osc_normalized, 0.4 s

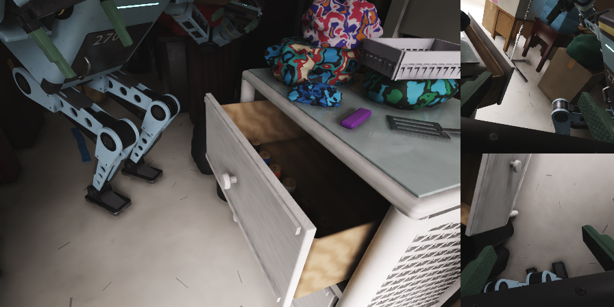R 413 -313 726, 29 20 -94, -15 -96 -25, 110. L 423 205 717, 1 -98 -19, -98 -5 19, 110. Camera 804 -633 843, -33 75 -57, 91 42 4

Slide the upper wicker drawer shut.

[0.054, -0.006, -0.082, -0.003, -0.030, 0.028, -0.26, 0.000, 0.000, 0.000, 0.000, 0.000, 0.000, -1.00]
